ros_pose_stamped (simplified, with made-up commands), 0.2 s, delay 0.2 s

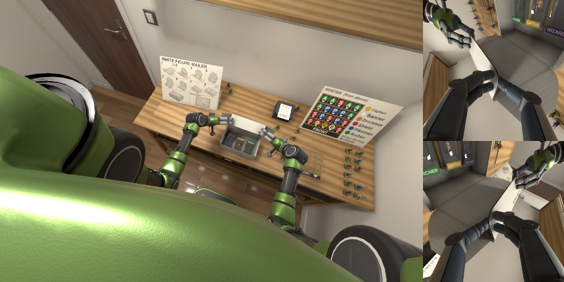R 558 -92 197, 48 83 -28, -33 46 82, 0, tips 0 -10 145, 12 7 146, -12 6 144. L 558 92 197, 48 -83 -28, 33 46 -82, 0, tips 0 10 145, 12 -7 146, -12 -6 144. Base. Head 22 67. Camera 84 22 1000, 36 15 -92, 37 -93 0
right_pose: {position: {x: 0.5580, y: -0.0922, z: 0.1968}, orientation: {x: -0.008, y: 0.800, z: 0.518, w: 0.304}}
right_gripper: {position: 0.0000}
right_thumb: {thumb_x: 0.0000, thumb_y: -0.0103, thumb_z: 0.1448}
right_index: {index_x: 0.0115, index_y: 0.0068, index_z: 0.1456}
right_middle: {middle_x: -0.0115, middle_y: 0.0061, middle_z: 0.1444}
left_pose: {position: {x: 0.5583, y: 0.0921, z: 0.1967}, orientation: {x: 0.008, y: 0.800, z: -0.517, w: 0.305}}
left_gripper: {position: 0.0000}
left_thumb: {thumb_x: 0.0000, thumb_y: 0.0101, thumb_z: 0.1454}
left_index: {index_x: 0.0115, index_y: -0.0068, index_z: 0.1456}
left_middle: {middle_x: -0.0115, middle_y: -0.0058, middle_z: 0.1438}
base: {forward: 0.0000, left: 0.0000, turn_left: 0.000}
head: {pan: 0.384, tilt: 1.168}

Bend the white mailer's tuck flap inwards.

right_pose: {position: {x: 0.5577, y: -0.0940, z: 0.1891}, orientation: {x: -0.038, y: 0.805, z: 0.498, w: 0.320}}
right_thumb: {thumb_x: 0.0000, thumb_y: -0.0121, thumb_z: 0.1450}
right_index: {index_x: 0.0115, index_y: 0.0084, index_z: 0.1457}
right_middle: {middle_x: -0.0115, middle_y: 0.0074, middle_z: 0.1449}
left_pose: {position: {x: 0.5575, y: 0.0938, z: 0.1899}, orientation: {x: 0.036, y: 0.805, z: -0.498, w: 0.321}}
left_thumb: {thumb_x: 0.0000, thumb_y: 0.0119, thumb_z: 0.1452}
left_index: {index_x: 0.0115, index_y: -0.0084, index_z: 0.1457}
left_middle: {middle_x: -0.0115, middle_y: -0.0070, middle_z: 0.1444}
base: {forward: -0.0001, left: 0.0000, turn_left: 0.000}
